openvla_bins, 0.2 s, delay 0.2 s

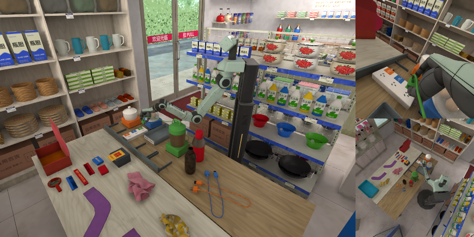R -313 22 1788, -31 87 38, -83 -45 33, 13, tips 21 34 148, 21 79 149, 8 54 76, -14 52 68. Base. Camera 1043, -1 -87 -49

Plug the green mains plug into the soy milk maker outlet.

123 133 136 104 139 138 0 128 128 128 128 128 128 128 128 128 128 128 128 128 128 128
